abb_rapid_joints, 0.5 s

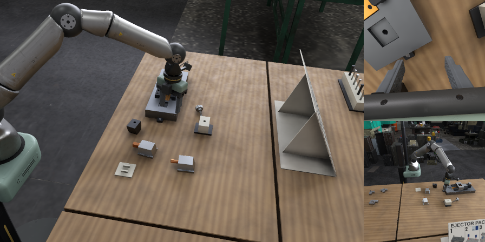R joints 43 47 -24 74 17 65 -45, 365 -523 935, -6 3 -100, -40 -91 0, 62. Torso joints 509. Base. Camera -638 -711 1713, 76 10 -64, 18 -98 5
MoveAbsJ [43.3,47.4,-24.2,74.1,17.0,65.5,-44.6], vmax, fine, tool0;
g_MoveTo 62.2;
Set_torso [509.2];
Set_base [0.0,0.0,0.0];

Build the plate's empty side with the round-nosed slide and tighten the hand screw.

MoveAbsJ [51.4,47.9,-29.7,76.2,23.4,63.9,-30.2], vmax, fine, tool0;
Set_base [-0.1,0.0,0.0];
